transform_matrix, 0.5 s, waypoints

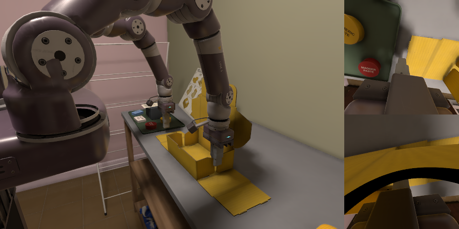R 473 -109 904, 0 0 -100, -9 -100 0, 2. L 503 288 891, 0 0 -100, -9 -100 0, 0. Base. Camera 59 -542 1272, 47 82 -33, 86 -51 -3
right matrix: 0.996 -0.085 0.002 0.473 -0.085 -0.996 0.001 -0.109 0.002 -0.001 -1.000 0.904; gripper: 0.002
left matrix: 0.996 -0.091 -0.003 0.503 -0.091 -0.996 0.001 0.288 -0.003 0.000 -1.000 0.891; gripper: 0.000
base: 0.000 0.000 0.000

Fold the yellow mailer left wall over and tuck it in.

right matrix: 0.997 -0.082 -0.003 0.471 -0.082 -0.997 0.002 -0.109 -0.003 -0.002 -1.000 0.897; gripper: 0.000
left matrix: 0.996 -0.091 -0.006 0.505 -0.091 -0.996 -0.001 0.289 -0.006 0.001 -1.000 0.859
